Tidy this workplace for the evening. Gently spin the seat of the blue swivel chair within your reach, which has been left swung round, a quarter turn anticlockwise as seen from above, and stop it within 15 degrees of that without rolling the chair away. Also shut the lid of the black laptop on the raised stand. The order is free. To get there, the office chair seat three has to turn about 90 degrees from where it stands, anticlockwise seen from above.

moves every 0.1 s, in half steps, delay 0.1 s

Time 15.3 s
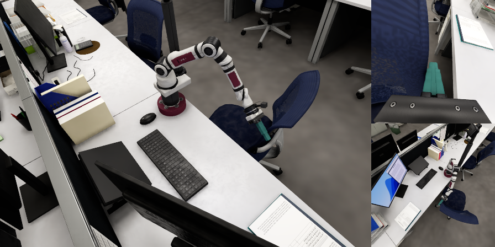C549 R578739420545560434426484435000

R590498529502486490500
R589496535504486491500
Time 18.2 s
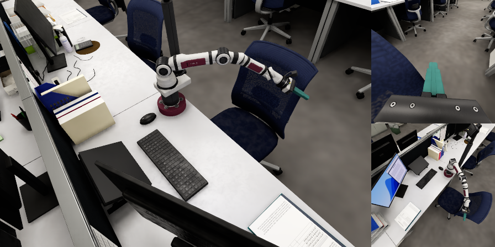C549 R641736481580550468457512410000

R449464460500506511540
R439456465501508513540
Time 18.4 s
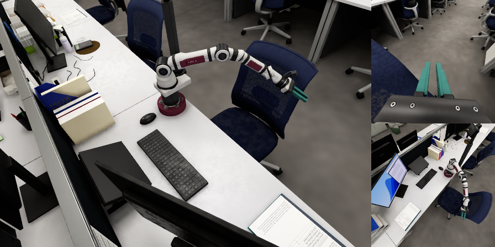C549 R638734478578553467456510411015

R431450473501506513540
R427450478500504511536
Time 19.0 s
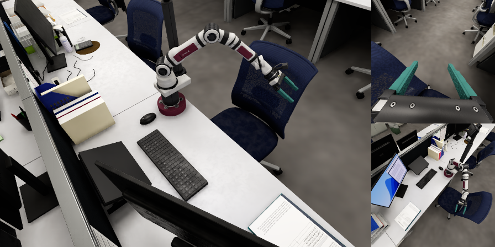C549 R615717470570561464450506413080

R479492498
hold
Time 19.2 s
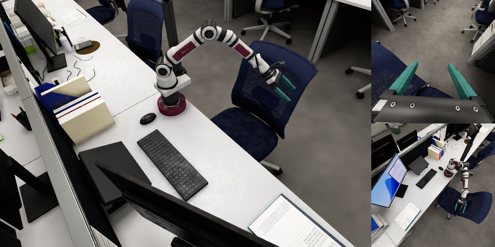C549 R612716470569562464450505414080

hold
hold
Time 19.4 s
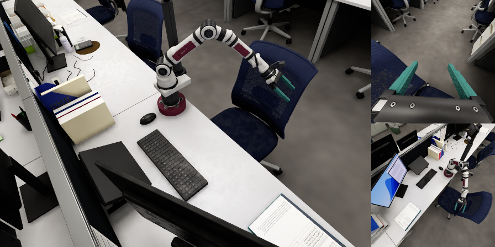C549 R611716470569562463450505414080

hold
hold
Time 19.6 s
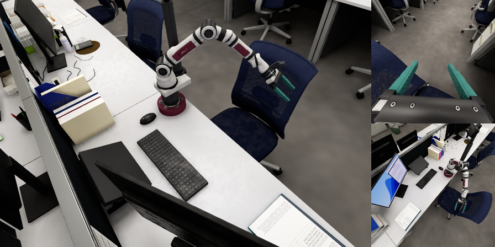C549 R611716470569563463450505414080

hold
hold
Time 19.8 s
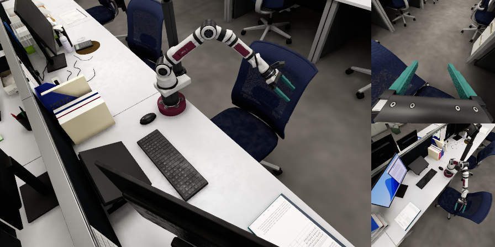C549 R611716470569563463449505414080

hold
hold
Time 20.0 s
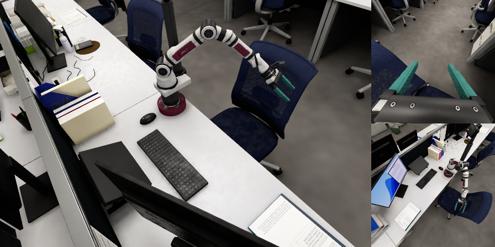C549 R611716470569563463449505414080

hold
hold
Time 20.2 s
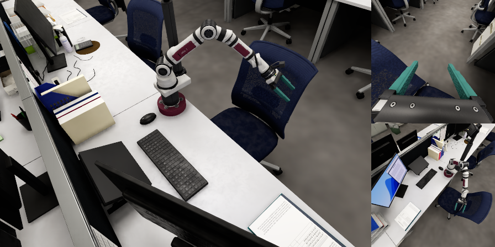C549 R611716470569563463449505414080

done
